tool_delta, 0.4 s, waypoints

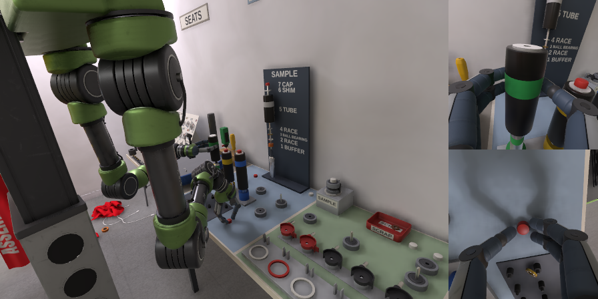R -53 601 832, 0 100 -1, -89 0 -45, 19, tips 0 -18 146, 12 17 146, -12 17 147. L -102 391 1154, 93 1 37, 37 1 -93, 41, tips 0 30 145, 12 -29 146, -12 -29 146. Base. Camera 624, -4 34 94, 99 12 0

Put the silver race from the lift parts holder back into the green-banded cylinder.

R500500500500500500499t500500500i500500500m500499500 L433500500500500500485t500461482i500532488m500532488 B500500500
